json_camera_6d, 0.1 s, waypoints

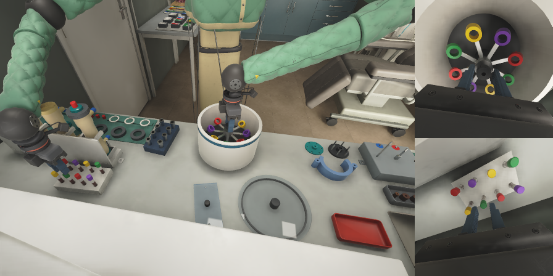R -502 108 656, 0 69 72, 95 23 -22, 26. L 89 -52 776, 0 70 72, 12 71 -69, 40. Base. Camera 1429, 1 -70 -72
{"right": {"position": [-0.502, 0.108, 0.656], "rotation": [0.315, -0.684, 0.657, 0.949, 0.225, -0.221], "gripper": 0.026}, "left": {"position": [0.089, -0.052, 0.776], "rotation": [0.993, -0.083, 0.083, 0.118, 0.713, -0.691], "gripper": 0.040}, "base": [0.000, 0.000, 0.000]}

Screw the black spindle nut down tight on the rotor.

{"right": {"position": [-0.502, 0.108, 0.656], "rotation": [0.315, -0.684, 0.657, 0.949, 0.225, -0.221], "gripper": 0.026}, "left": {"position": [0.089, -0.052, 0.776], "rotation": [0.666, -0.533, 0.522, 0.746, 0.481, -0.461], "gripper": 0.041}, "base": [0.000, -0.001, 0.000]}
